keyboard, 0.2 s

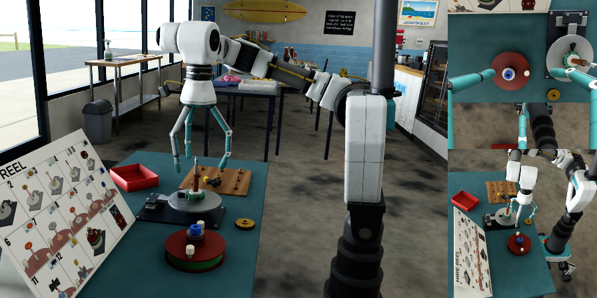R -53 311 889, 0 100 0, 63 1 78, 109, tips 0 -60 199, 53 31 199, -53 31 199. Base. Camera 540, 1 29 96, 100 -5 0

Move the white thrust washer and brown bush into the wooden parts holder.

> a3 r8 w47 x22 thumb 0 8 0 index -7 -4 0 middle 7 -4 0
